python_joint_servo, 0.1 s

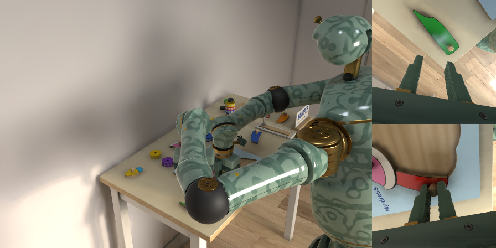R joints 88 -16 -88 72 -144 111 144, 432 162 29, 1 1 -100, -100 3 -1, 13. L joints 101 75 -83 128 129 -114 31, 420 324 125, 0 0 -100, -86 -50 0, 35. Torso joints 196. Base. Camera -117 1014 826, 55 -68 -49, -78 -62 -3
right.servo_j([1.537, -0.285, -1.532, 1.262, -2.519, 1.941, 2.510])
right.gripper.move(0.013)
left.servo_j([1.760, 1.303, -1.447, 2.229, 2.246, -1.996, 0.542])
left.gripper.move(0.035)
torso.move(0.196)
base.move(0.000, 0.000, 0.000)

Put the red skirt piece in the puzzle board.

right.servo_j([1.536, -0.284, -1.534, 1.263, -2.517, 1.939, 2.503])
right.gripper.move(0.025)
